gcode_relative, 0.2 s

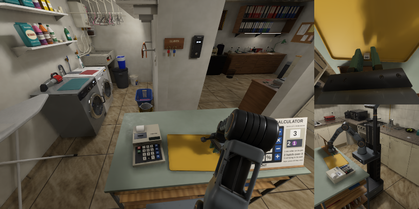R 420 -253 51, -1 3 -100, 99 14 0, 23. Base. Camera 28 159 702, 82 -7 -57, -9 -100 0

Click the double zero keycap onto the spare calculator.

G91 G1 X-1.0 Y-20.4 Z-8.0 A-0.5 B0.1 C-8.4 S23.0
